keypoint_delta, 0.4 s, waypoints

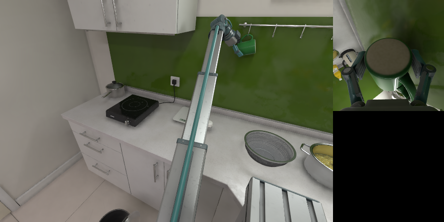R 461 176 999, 77 61 20, 23 -56 80, 76. Base. Head -62 32. Camera 1503, 0 53 85, 100 0 0

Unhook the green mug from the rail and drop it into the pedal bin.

R500486498502494512496504496 B500500500 E500501
